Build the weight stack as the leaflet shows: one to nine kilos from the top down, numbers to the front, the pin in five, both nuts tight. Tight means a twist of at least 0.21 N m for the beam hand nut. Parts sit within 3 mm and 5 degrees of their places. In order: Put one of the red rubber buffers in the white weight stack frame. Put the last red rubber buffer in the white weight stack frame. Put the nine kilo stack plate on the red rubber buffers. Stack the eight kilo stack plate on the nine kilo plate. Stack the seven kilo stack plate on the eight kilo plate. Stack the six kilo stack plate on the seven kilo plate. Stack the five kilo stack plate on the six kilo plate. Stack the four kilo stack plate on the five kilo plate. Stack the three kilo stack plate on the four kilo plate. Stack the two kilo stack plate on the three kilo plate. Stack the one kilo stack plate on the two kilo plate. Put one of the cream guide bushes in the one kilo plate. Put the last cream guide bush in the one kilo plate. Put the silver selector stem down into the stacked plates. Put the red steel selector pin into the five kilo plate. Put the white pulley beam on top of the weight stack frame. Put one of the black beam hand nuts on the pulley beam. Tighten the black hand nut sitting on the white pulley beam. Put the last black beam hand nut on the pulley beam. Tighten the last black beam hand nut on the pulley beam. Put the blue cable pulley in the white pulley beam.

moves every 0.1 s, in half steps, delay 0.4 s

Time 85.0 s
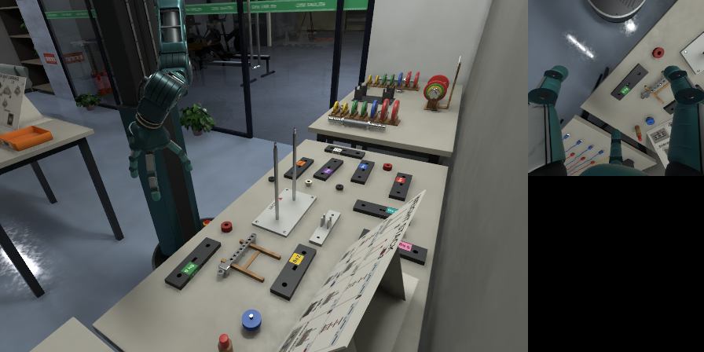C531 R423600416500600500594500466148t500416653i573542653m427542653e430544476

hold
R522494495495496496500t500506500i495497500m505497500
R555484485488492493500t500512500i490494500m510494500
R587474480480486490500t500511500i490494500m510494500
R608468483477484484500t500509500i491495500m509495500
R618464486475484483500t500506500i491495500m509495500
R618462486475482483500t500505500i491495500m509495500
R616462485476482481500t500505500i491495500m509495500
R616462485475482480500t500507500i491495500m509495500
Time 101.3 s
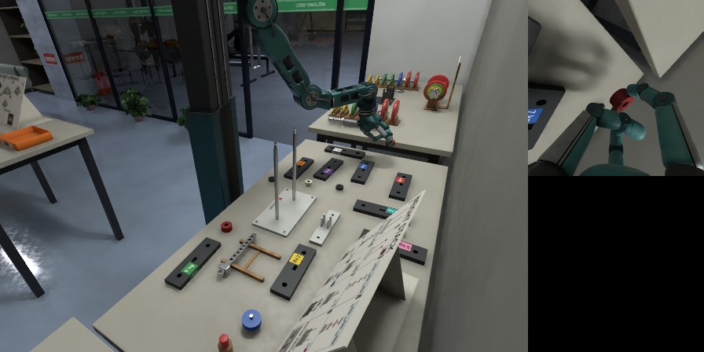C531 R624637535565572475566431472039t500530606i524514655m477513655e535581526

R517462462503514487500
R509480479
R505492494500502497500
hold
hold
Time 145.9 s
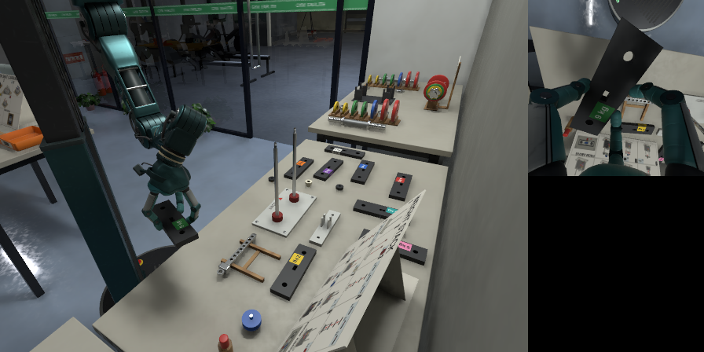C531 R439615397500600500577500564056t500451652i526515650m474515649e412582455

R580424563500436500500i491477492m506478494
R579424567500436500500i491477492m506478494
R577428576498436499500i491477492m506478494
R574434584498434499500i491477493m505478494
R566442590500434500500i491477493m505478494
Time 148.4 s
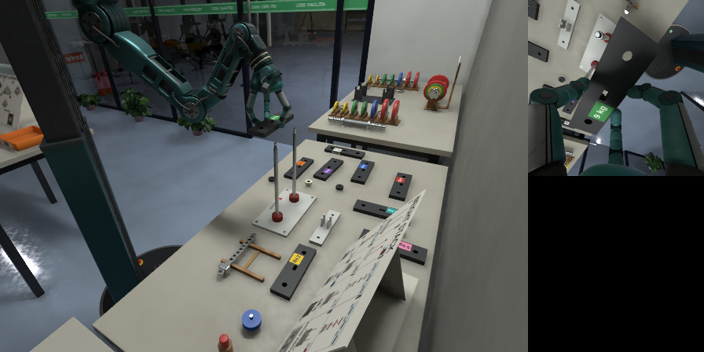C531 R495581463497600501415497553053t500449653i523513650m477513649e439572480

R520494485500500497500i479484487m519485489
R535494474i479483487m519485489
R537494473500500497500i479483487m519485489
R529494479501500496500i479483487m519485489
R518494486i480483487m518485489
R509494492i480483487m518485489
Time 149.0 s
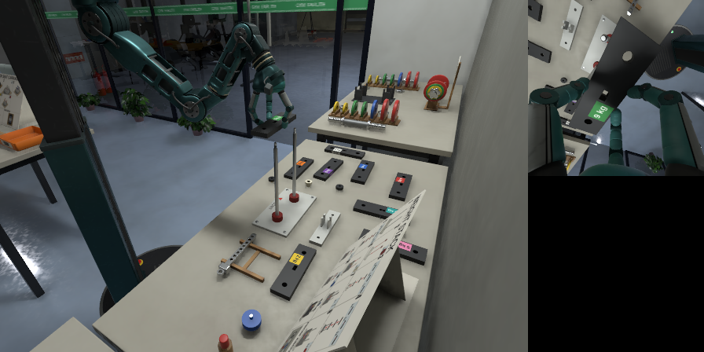C531 R498581461498600501415497553053t500449653i523513650m477513649e440571479

R502504497i480482487m518485489
R500518500i480482487m518485489
R497528500i480482487m518484489
R499526502i480482487m518484489
R496512502i480482487m518484489
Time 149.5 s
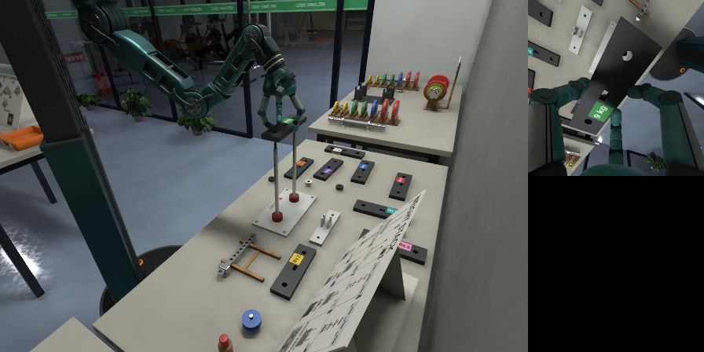C531 R504582457499600502415498553053t500449653i523513650m477513649e442568476

Ri480482487m517484489
R497492500i481482487m517484489
Ri481482487m517484489
Ri481482487m517484489
R499498502i481482487m517484489
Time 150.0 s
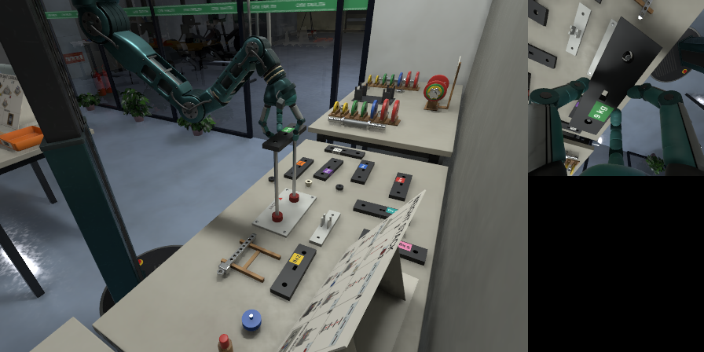C531 R504589457499600502415498553053t500449653i523513650m477513649e439571477

R499506502500500500500i481482487m517484489
R497518500i481482487m517484489
R497530500i481482487m516484489
R497556500i481482487m516484489
R499580502498500499500i482481487m516484489
R497598500i482481488m516484490
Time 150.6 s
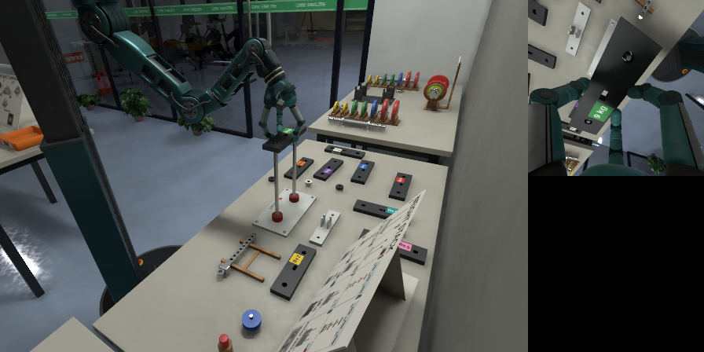C531 R504590457498600502415497553053t500449653i523513650m477513649e439572477

R499602502i482481488m516484490
R497606500i482481488m516484490
R498604499i482481488m515484490
R498602499i482481487m515484490
R498594499i482481487m515484490
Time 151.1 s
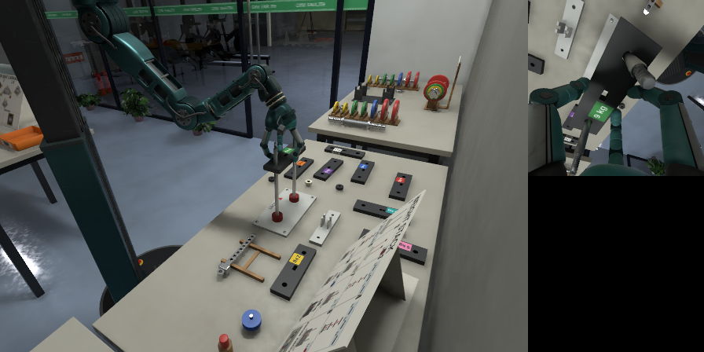C531 R504609457498600502415497553053t500449653i523513650m477513649e432578479

R497576500i482481487m515484490
R500554500i483481488m515484490
R500536500t500540487i483481488m515484490
R500522500i483481488m515484490
R500508500i483481488m514484490
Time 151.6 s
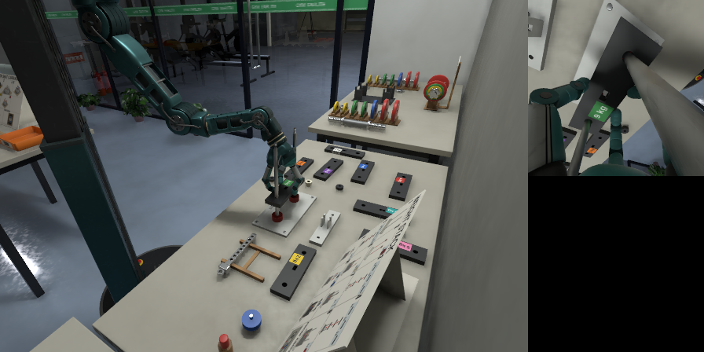C531 R504640457497600502415496553053t500449653i523513649m477513649e426582480

Ri483481488m514484490
Ri483481488m514484490
Ri483481488m514484490
Rt500509499i503499498m495502499
Rt500477498i510506499m490506499
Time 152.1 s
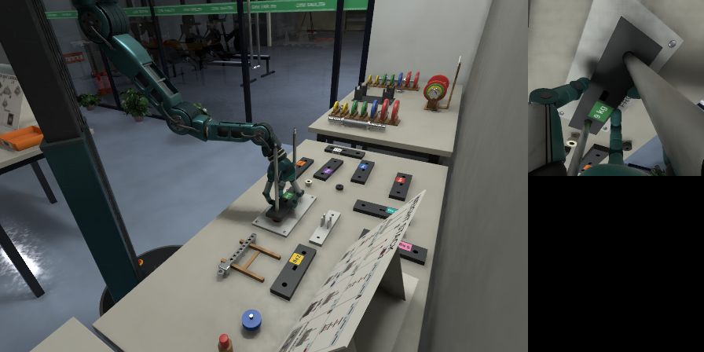C531 R504650457498600502415497553053t500449652i523513649m477513649e427582480

Rt500472496
Rt500472495i511506499m489506499
R497506500t500496499i513508500m487507500
Rt500510503i508505503m493504503
Rt500514504i503502504m498501504
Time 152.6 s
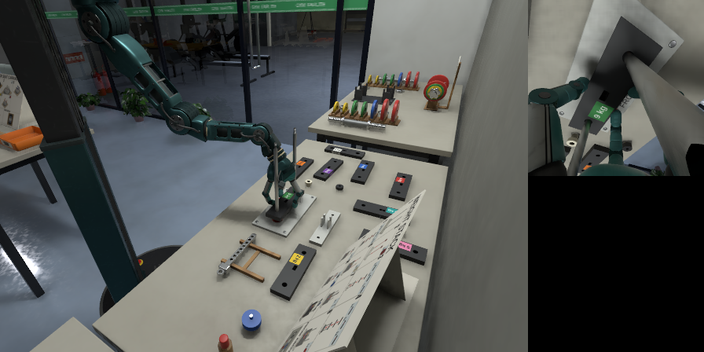C531 R504650457499600502415498553060t500446652i526515649m473515648e427582480

Rt500509502i498499503
Rt500505501m502499502
hold
hold
hold
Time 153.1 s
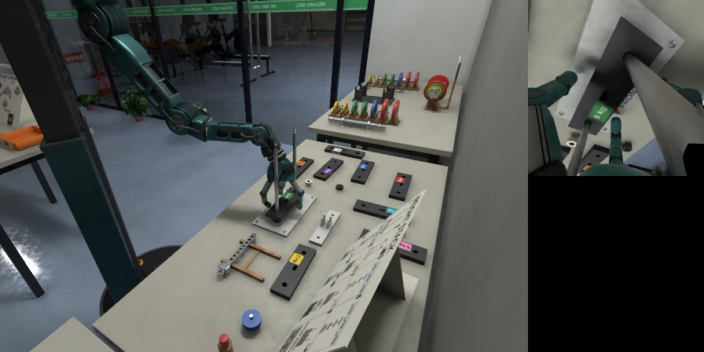C531 R504651457499600502415498553092t500432652i541524651m460523650e427582480

hold
R500500500
R502502501
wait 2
R500494500t500504500i504502501m496502501
R501472498t500505499i512507500m488507500
